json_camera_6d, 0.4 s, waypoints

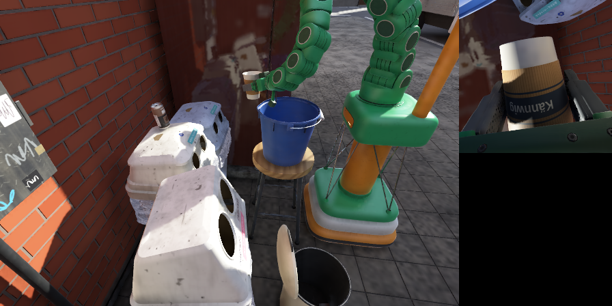R 104 -309 1045, -52 -13 85, -82 35 -45, 71. Camera 1305, -3 -80 -59
{"arm": {"position": [0.104, -0.309, 1.045], "rotation": [0.238, 0.926, 0.292, -0.822, 0.352, -0.447], "gripper": 0.071}}

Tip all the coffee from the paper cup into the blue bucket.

{"arm": {"position": [0.193, -0.283, 1.007], "rotation": [0.177, 0.947, 0.267, -0.894, 0.268, -0.359], "gripper": 0.070}}
